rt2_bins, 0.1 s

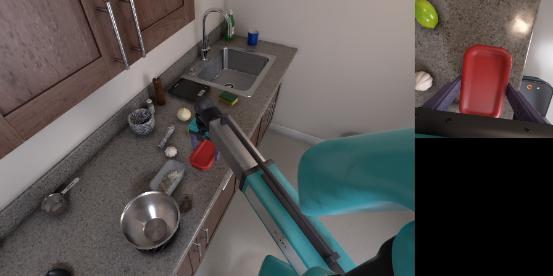R 445 582 69, 0 0 -100, 0 -100 0, 97. Camera -113 264 875, 59 33 -74, 47 -88 -2

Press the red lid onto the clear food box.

0 119 133 142 128 130 128 82
